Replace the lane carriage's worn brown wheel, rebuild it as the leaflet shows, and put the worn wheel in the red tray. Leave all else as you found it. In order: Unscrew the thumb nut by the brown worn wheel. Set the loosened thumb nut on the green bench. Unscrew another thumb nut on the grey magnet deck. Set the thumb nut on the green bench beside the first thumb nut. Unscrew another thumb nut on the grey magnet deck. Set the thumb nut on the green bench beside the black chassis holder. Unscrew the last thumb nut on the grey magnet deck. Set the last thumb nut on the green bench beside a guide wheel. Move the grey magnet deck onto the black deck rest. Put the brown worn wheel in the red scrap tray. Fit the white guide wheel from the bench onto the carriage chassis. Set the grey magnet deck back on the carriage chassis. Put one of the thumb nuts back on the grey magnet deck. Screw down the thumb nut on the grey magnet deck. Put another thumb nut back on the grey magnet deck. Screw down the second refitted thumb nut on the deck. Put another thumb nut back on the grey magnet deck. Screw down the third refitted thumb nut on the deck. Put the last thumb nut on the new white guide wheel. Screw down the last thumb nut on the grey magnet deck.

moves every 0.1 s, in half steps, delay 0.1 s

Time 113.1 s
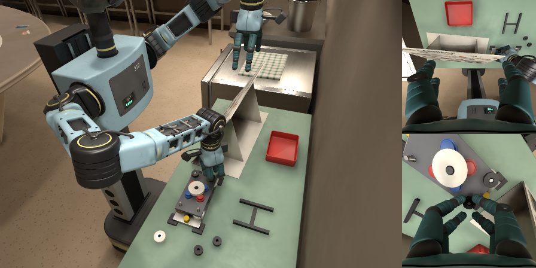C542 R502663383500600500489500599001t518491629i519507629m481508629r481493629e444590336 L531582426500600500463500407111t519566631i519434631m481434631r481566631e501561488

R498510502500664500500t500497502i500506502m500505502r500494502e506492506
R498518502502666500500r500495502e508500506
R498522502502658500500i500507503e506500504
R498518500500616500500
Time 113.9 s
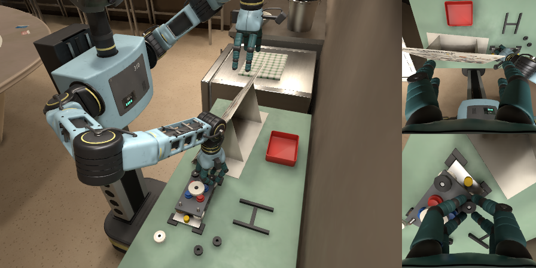C542 R502667383500600500591500540007t518489631i519512631m481512631r481488631e445589337 L531582426500600500463500407111t519566631i519434631m481434631r481566631e501561488

hold
R498498502500490500500t500505500i500494500m500496501r500505500
R498498502500472500500
R498498502500434500500m500496500
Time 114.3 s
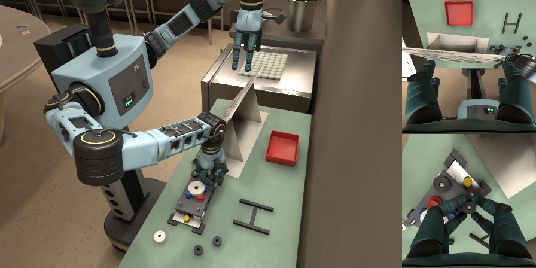C542 R501667383500600500591500542003t518491631i519510631m481510631r481490631e445589337 L531582426500600500463500407111t519566631i519434631m481434631r481566631e501561488

R498500502500396500500t500504500i500495500m500495500r500505500e502508500
R498500500500368500500t500504498i500492497m500493497r500506497
R498498500500354500500t500509495i500485492m500486493r500514493
R498498502500348500500t500512493i500479488m500481489r500519489e502508500
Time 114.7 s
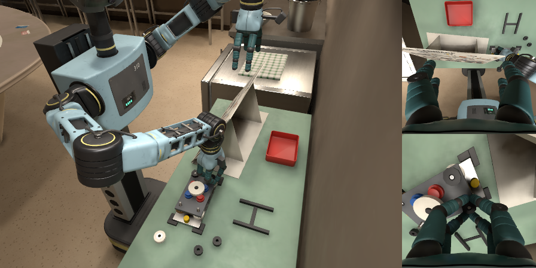C542 R501667383500600500558500582000t518494631i519507632m481506631r481493631e445591336 L531582426500600500463500407111t519566631i519434631m481434631r481566631e501561488

R498498502500346500500m500482490
R498498502500346498500i500481489e500502500
R498498502500346498500t500511495
R498498502500346498500
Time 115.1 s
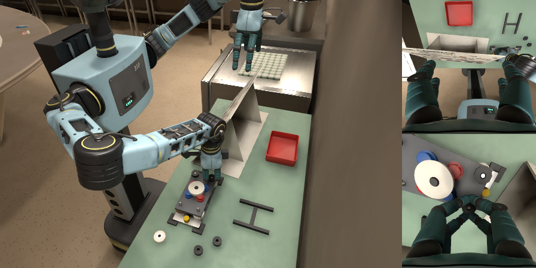C542 R501667383500600500481500598000t518495630i519506631m481505630r481494630e445591336 L531582426500600500463500407111t519566631i519434631m481434631r481566631e501561488

R498498502498346500500e502508500
R498498502498346500500
R498498502498346500500e502500502
R498498502500346500500
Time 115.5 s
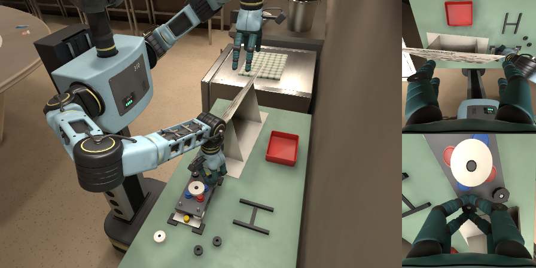C542 R501667383500600500416500554000t518495630i519506631m481505630r481494630e445593336 L531582426500600500463500407111t519566631i519434631m481434631r481566631e501561488

R498498502500346500500
R498498502500346500500e502508500
R498498502500354498500
R498498502500390498500
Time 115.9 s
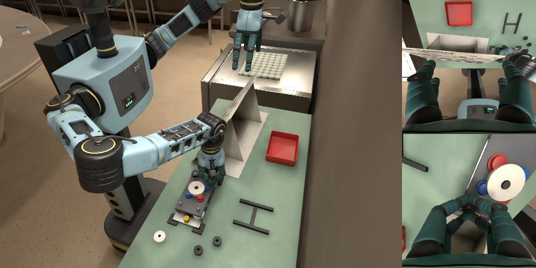C542 R501667383500600500403500475000t518495630i519506631m481505630r481494630e445593336 L531582426500600500463500407111t519566631i519434631m481434631r481566631e501561488

hold
hold
Rt500509495i500484491m500486492r500515492
Rt500507497i500486493m500489494r500512494
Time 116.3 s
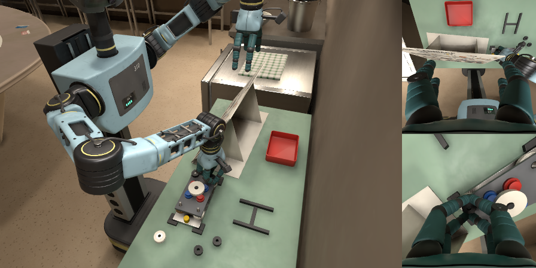C542 R501667383500600500419500442000t518495630i519506631m481505630r481494630e444594335 L531582426500600500463500407111t519566631i519434631m481434631r481566631e501561488

hold
R498498502500502500500i500486493
R498498502500516500500t500504498i500491495m500493496r500508496
R498498502500536500500t500498500i500499498m500501499r500500499e504494504
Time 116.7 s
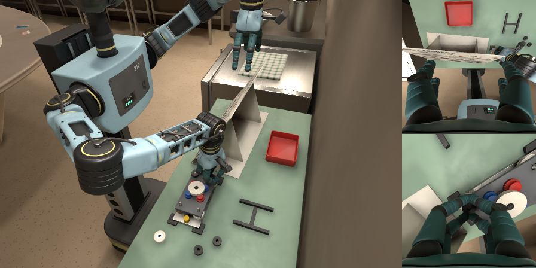C542 R501667383500600500419500442000t519495630i519506631m481505630r481494630e444594335 L531582426500600500463500407111t519566631i519434631m481434631r481566631e501561488

R498500502500572500500t500494501i500505500m500506501r500495501
R498498502500606500500t500494501i500506500m500506501r500494501
R498498502500632500500e504494504
R498498502500644500500i500504500
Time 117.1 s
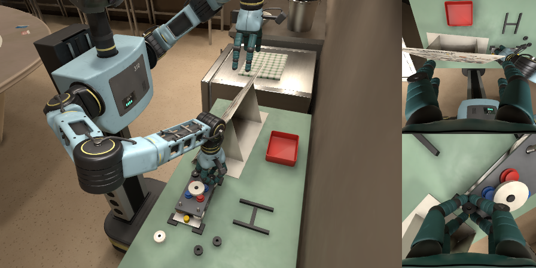C542 R501667384500600500403500476005t519489631i519510631m481510631r481490631e444593336 L531582426500600500463500407111t519566631i519434631m481434631r481566631e501561488

R498500502500650500500
R498500500500652500500i500501500e504494504
R498500500500652500500
R498498500500652500500
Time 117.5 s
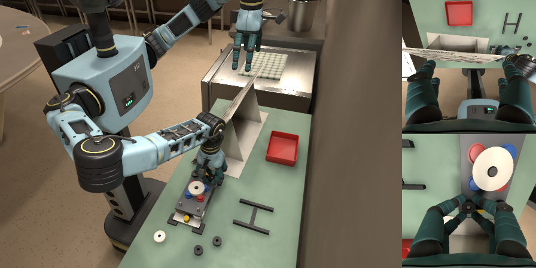C542 R501667384501600500415501552009t519488631i519513631m481512631r481488631e444592336 L531582426500600500463500407111t519566631i519434631m481434631r481566631e501561488

R498498502502652500500e504494504
R498498502502652500500
R498498502502652500500
R498498502500652500500e504494504
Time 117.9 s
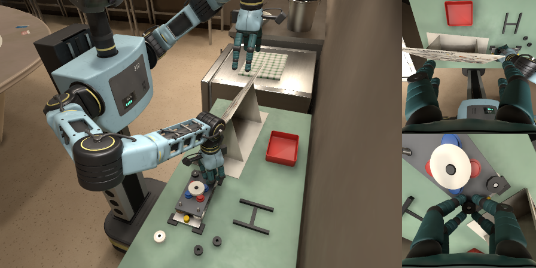C542 R501667384501600500478500598009t519488631i519513631m481512631r481488631e444591336 L531582426500600500463500407111t519566631i519434631m481434631r481566631e501561488

R498500502500652500500
R500500502500652500500e504486506
R498500500502654500500
R498498500502646500500
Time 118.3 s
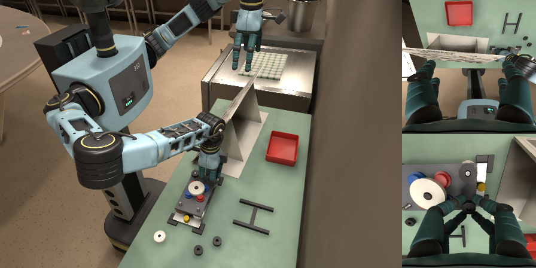C542 R501667384500600500555500583009t519488631i519513631m481512631r481488631e445590337 L531582426500600500463500407111t519566631i519434631m481434631r481566631e501561488

R498498500500608500500
R498498500500564500500
hold
hold
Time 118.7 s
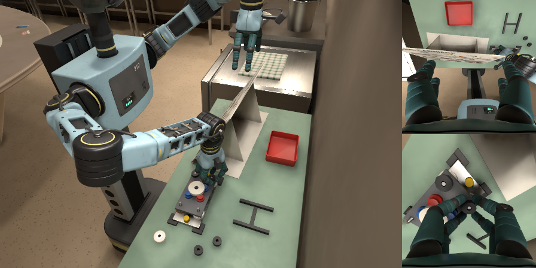C542 R501667383500600500591500542009t519488631i519513631m481512631r481488631e445590337 L531582426500600500463500407111t519566631i519434631m481434631r481566631e501561488

hold
hold
R498500502500488500500t500505500i500496500m500495500r500506500
R498500502500472500500
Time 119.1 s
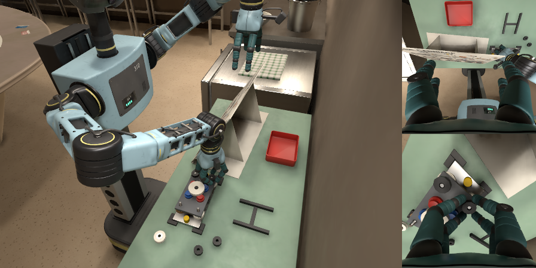C542 R501667383500600500592500539008t519488631i519513631m481512631r481488631e445590337 L531582426500600500463500407111t519566631i519434631m481434631r481566631e501561488

R498498502500434500500t500505500i500496500m500495500e502498502
R500498502500396500500t500505500i500496501m500495500r500505500
R498498502500368500500i500496501
R498498502500354500500i500495500r500502499e502508500
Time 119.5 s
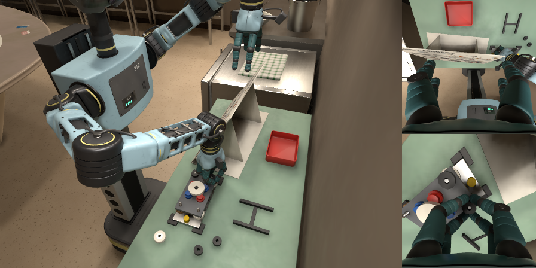C542 R501667383500600500572500569000t519494632i519509631m481507631r481493632e445590336 L531582426500600500463500407111t519566631i519434631m481434631r481566631e501561488

R498500502500348500500t500505497i500493496m500493496r500509495
R498500502498346500500t500509494i500486492m500486492r500516491
R498500502498346500500t500513493i500481489m500481489r500522488e502508500
R498498502498346500500r500521489
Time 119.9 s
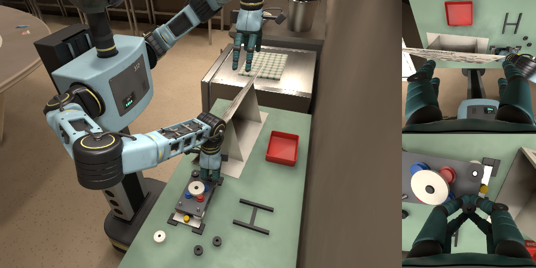C542 R501667383500600500502500600000t519496630i519507631m481505631r481494631e445591336 L531582426500600500463500407111t519566631i519434631m481434631r481566631e501561488

R498498502500346500500i500482490e502506500
R498498502500346500500
R498498502500346500500e502506500
R498498502500346500500
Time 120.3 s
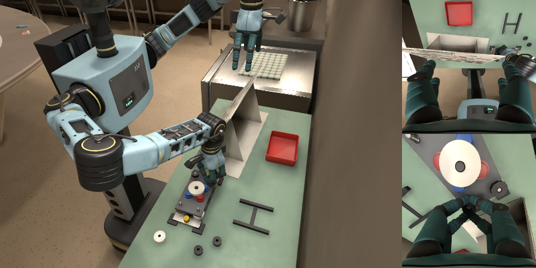C542 R502667383500600500428500570000t519496630i519507631m481505631r481494631e445592336 L531582426500600500463500407111t519566631i519434631m481434631r481566631e501561488

R498498502500346500500e500500500
R498498502500344498500
R498498502500344498500
R498498502500352498500
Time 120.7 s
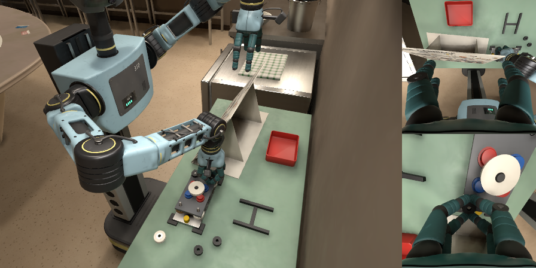C542 R502667383500600500400500495000t519496630i519507631m481505631r481494631e444593336 L531582426500600500463500407111t519566631i519434631m481434631r481566631e501561488

R498498502500392500500
R498498502500436500500
hold
Rt500509495i500485492m500485492r500517491
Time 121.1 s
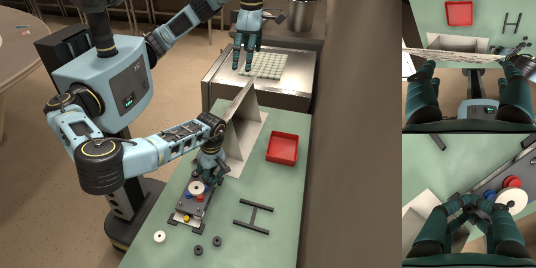C542 R502667384500600500418500443000t519496630i519507631m481505631r481494631e444594335 L531582426500600500463500407111t519566631i519434631m481434631r481566631e501561488

Rt500508497i500487494m500487494r500515493
hold
R498498502500502500500i500487494r500514493e502494502
R498500502500516500500t500504498i500491496m500492496r500510495e504492504
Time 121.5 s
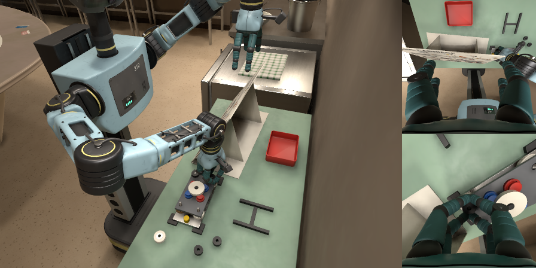C542 R502667384500600500419500441000t519496631i519507631m481505631r481494631e444594335 L531582426500600500463500407111t519566631i519434631m481434631r481566631e501561488

R498500502500536500500t500497499i500499498m500500498r500501498
R498500502500572500500t500492500i500504500m500506500r500495500
R498498502498606500500i500505500m500506500r500494500
R498498500498632500500e502496502
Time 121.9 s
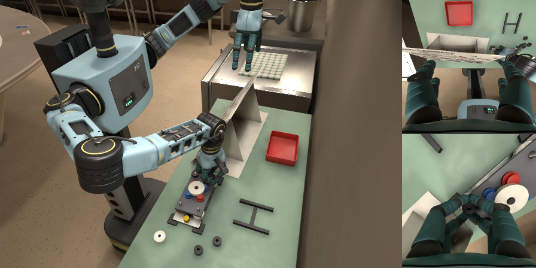C542 R501667384500600500405500468003t519490631i519510631m481509631r481491631e444593336 L531582426500600500463500407111t519566631i519434631m481434631r481566631e501561488

R498498500500644500500i500504500
R498498502500650500500i500502500
R498498502500652500500e502496502
R498500502500652500500i500499500
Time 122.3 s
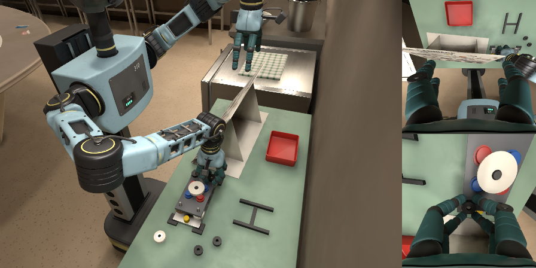C542 R501667384500600500410500543009t519488631i519513631m481512631r481488631e444593336 L531582426500600500463500407111t519566631i519434631m481434631r481566631e501561488

R498500500500652500500i500499500e504492504
R498500502500652500500
R498498502500652500500e502488504
R498498502500652500500
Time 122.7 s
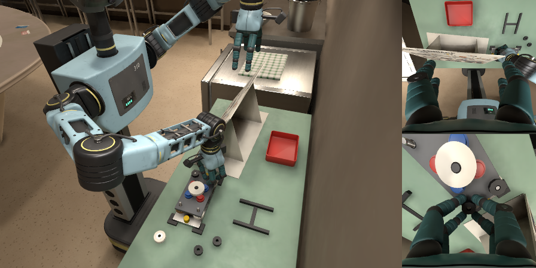C542 R501667384500600500468500595008t519488631i519512631m481512631r481488631e445592336 L531582426500600500463500407111t519566631i519434631m481434631r481566631e501561488

R498498502500652500500
R498498500502652500500e504494504
R498500500502654500500
R498500500500654500500
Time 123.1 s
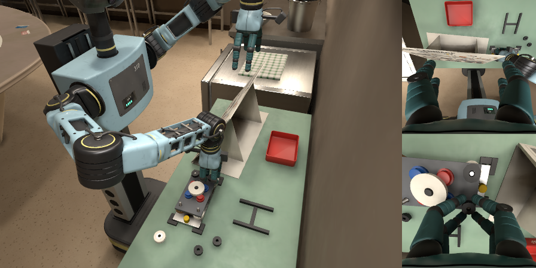C542 R501667384500600500546500589008t519488631i519512631m481512631r481488631e445590336 L531582426500600500463500407111t519566631i519434631m481434631r481566631e501561488

R498500500500646500500e502490504
R498498502500608500500
hold
R498498502
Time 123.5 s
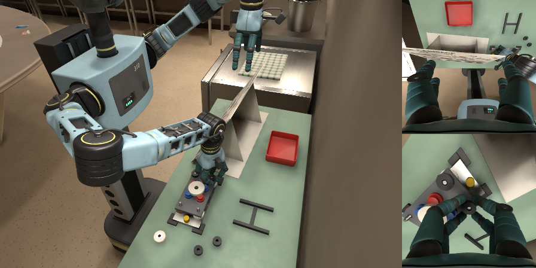C542 R501667384500600500590500543008t519488631i519512631m481512631r481488631e445589337 L531582426500600500463500407111t519566631i519434631m481434631r481566631e501561488

hold
hold
hold
R498498500500488500500t500505500i500496500m500495500r500505500
R498498500500472500500
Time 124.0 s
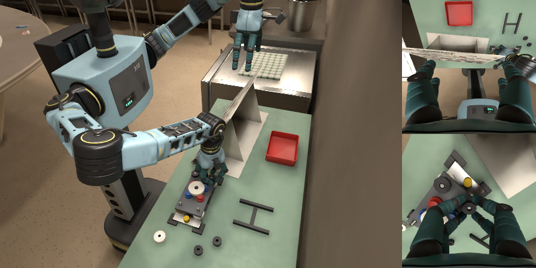C542 R501667384500600500592500540008t519488631i519512631m481512631r481488631e445589337 L531582426500600500463500407111t519566631i519434631m481434631r481566631e501561488

R498498502500434500500i500496500r500505500
R498500502500396500500t500505500i500496500m500495500r500505500
R498500502500368500500i500496500e502506500
R498500502500354500500t500502499i500496499m500496499r500505498
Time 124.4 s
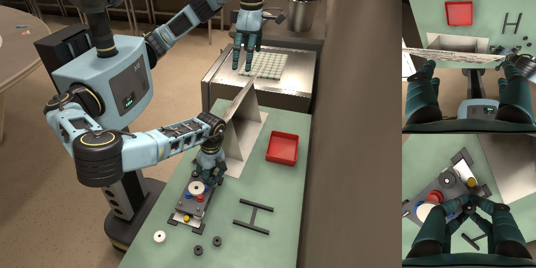C542 R501667383500600500572500569000t519494631i519508631m481507631r481492632e445590336 L531582426500600500463500407111t519566631i519434631m481434631r481566631e501561488

R498500502498350500500t500506496i500489494m500490494r500512493
R498500502498348500500t499510494i500482490m500483490r500519489e502508500
R498500502500346500500t499511494i500482490m500483490r500520489
R498498502500346500500m500483491
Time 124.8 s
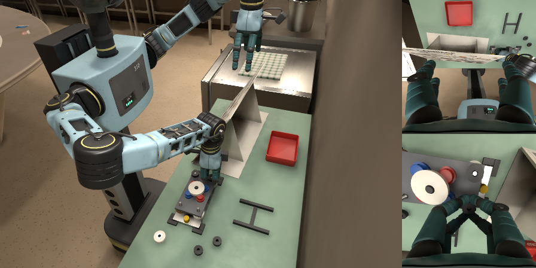C542 R501667383500600500502500600000t519495630i519506630m481505630r481494631e445591336 L531582426500600500463500407111t519566631i519434631m481434631r481566631e501561488

R498498502500346500500e502508500
R498498502500346498500
R498498502500346498500e500500500
R498498502500346500500
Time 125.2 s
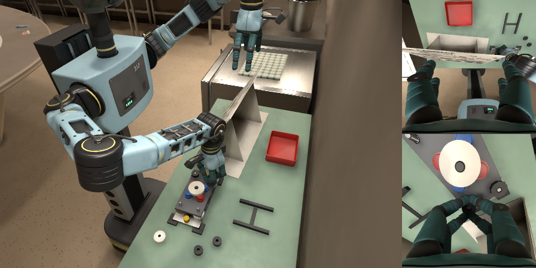C542 R501667383500600500428500570000t518495630i519506630m481505630r481494631e444592336 L531582426500600500463500407111t519566631i519434631m481434631r481566631e501561488

R498498502498346500500
R498498502498346500500e504506502
R498498502500344498500
R498498502500352498500
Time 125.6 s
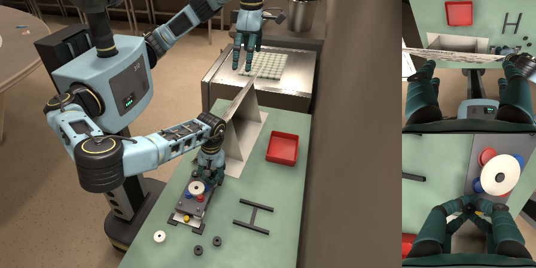C542 R501667383500600500400500496000t518495630i519506630m481505630r481494631e445593336 L531582426500600500463500407111t519566631i519434631m481434631r481566631e501561488

R498498502500390500500
hold
R498498502500472500500
Rt500509496i500485493m500486493r500517492
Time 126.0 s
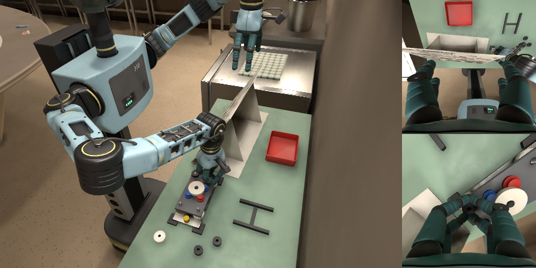C542 R501667383500600500418500443000t518496630i519506630m481505630r481494631e444594336 L531582426500600500463500407111t519566631i519434631m481434631r481566631e501561488

Rt500507497i500488494m500489494r500514493
hold
R498500502500502500500
R498500502500516500500t500503498i500492496m500493496r500509495e502494502
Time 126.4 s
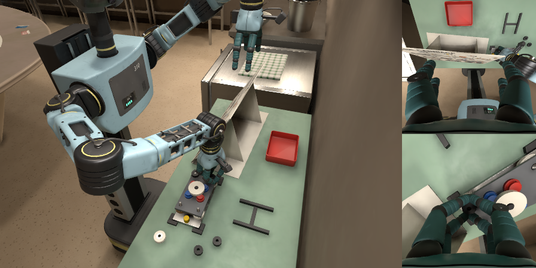C542 R501667383500600500419500441000t519495630i519507630m481505630r481494631e444594335 L531582426500600500463500407111t519566631i519434631m481434631r481566631e501561488

R498498502500536500500t500497500i500500499m500501499r500501498
R498498502500572500500t500493501i500505501m500506501r500495500
R498498502500606500500m500506501r500494501e504494504
R498500502500632500500i500505501r500495501
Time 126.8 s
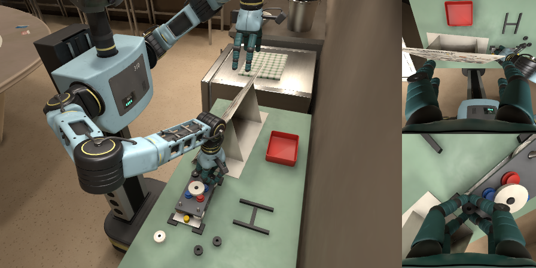C542 R501667384500600500405500468003t519490631i519509631m481509630r481491631e444593336 L531582426500600500463500407111t519566631i519434631m481434631r481566631e501561488

R498500502500644500500i500504500
R498498500500650500500i500503500e502496502
R498498500500652500500i500501500
R498498500500652500500e504492504
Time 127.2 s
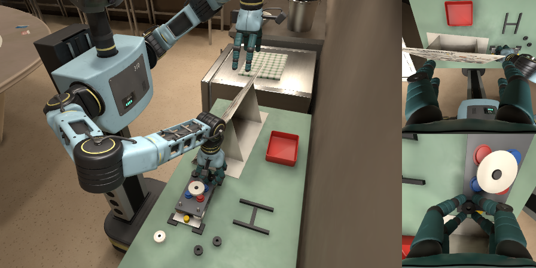C542 R501667383500600500410500543009t519488631i519513631m481512631r481488631e444593336 L531582426500600500463500407111t519566631i519434631m481434631r481566631e501561488

R498500502500652500500i500499500
R498500502500652500500e504494504
R498500502500652500500
R498498502500652500500e502490504
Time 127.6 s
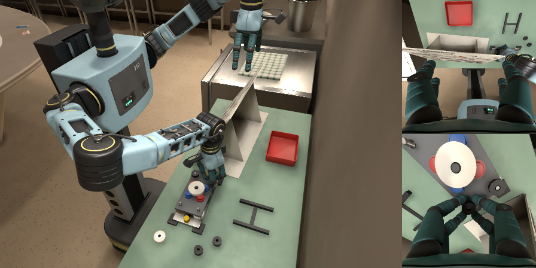C542 R501667384500600500468500595008t519488631i519512631m481512631r481488631e445592336 L531582426500600500463500407111t519566631i519434631m481434631r481566631e501561488

R498498502500652500500
R500498502502654500500
R498498500502654500500e504494504
R498498500502652500500
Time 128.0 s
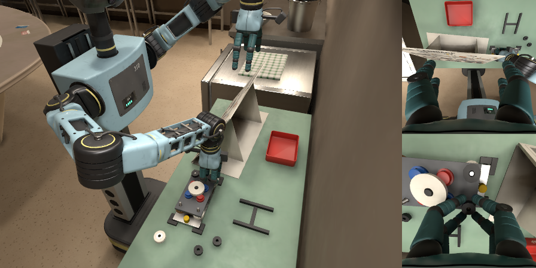C542 R501667384500600500547500588008t519488631i519512631m481512631r481488631e445591336 L531582426500600500463500407111t519566631i519434631m481434631r481566631e501561488

R498498500500644500500
R498500500500608500500
hold
hold
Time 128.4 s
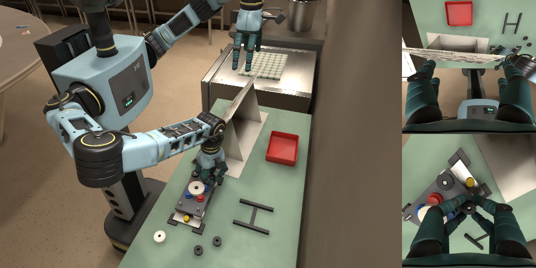C542 R501667383500600500590500543008t519488631i519512631m481512631r481488631e445590336 L531582426500600500463500407111t519566631i519434631m481434631r481566631e501561488

hold
R498498502
hold
hold
R498498502500488500500t500505500i500495500m500495500r500506500e504496504
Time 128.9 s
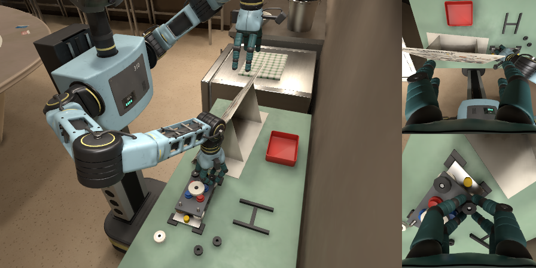C542 R501667383500600500592500540008t519488631i519512631m481512631r481488631e445590336 L531582426500600500463500407111t519566631i519434631m481434631r481566631e501561488

R498498502500472500500
R500498502500434500500t500505500i500495500m500495500
R500498502500396500500t500504500i500495500m500495500r500505500e500502500
R498500502500368500500t500503499i500496498m500496498r500505498
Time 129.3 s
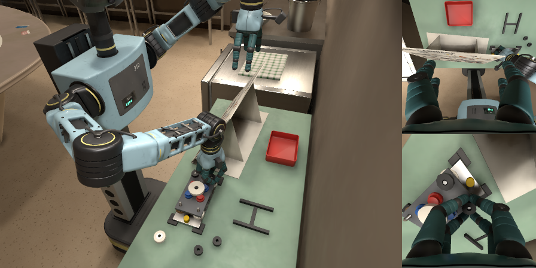C542 R501667383500600500578500563000t519493631i519508631m481507631r481492632e445590336 L531582426500600500463500407111t519566631i519434631m481434631r481566631e501561488

R498498502500354500500t500506497i500490495m500490495r500512494
R498498502498350500500t500510494i500483491m500484491r500518490e502508500
R498498502498346500500t500512494i500481490m500482490r500520489
R498498502500346500500e502506500
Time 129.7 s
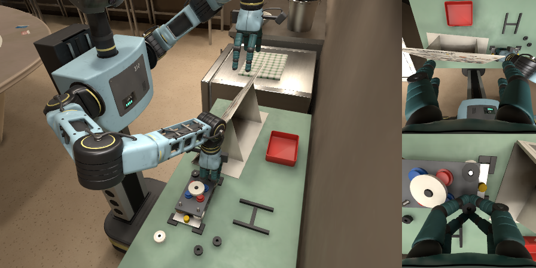C542 R501667383500600500512500599000t519495630i519506631m481505630r481494631e445591336 L531582426500600500463500407111t519566631i519434631m481434631r481566631e501561488

R498498502500346500500
R498498502500346500500e502506500
R498498502500346498500
R498498502500346498500e500502500
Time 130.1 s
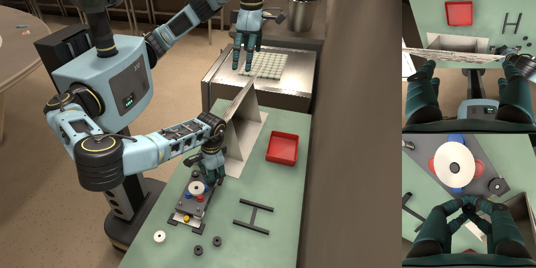C542 R501667383500600500436500577000t519496630i519506631m481505630r481494631e445592336 L531582426500600500463500407111t519566631i519434631m481434631r481566631e501561488

R498498502500346500500
R498498502498346500500
R498498502498346500500e504506502
R498498502500346500500
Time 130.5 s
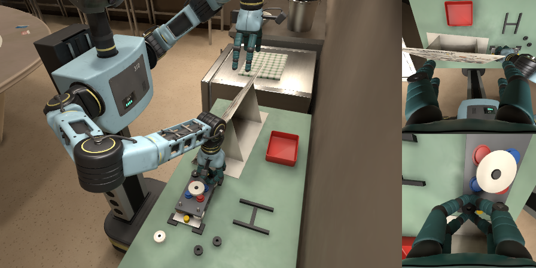C542 R501667383500600500400500506000t519496630i519506631m481505630r481494631e445593336 L531582426500600500463500407111t519566631i519434631m481434631r481566631e501561488

R498498502500352500500
R498498502500390500500
hold
hold
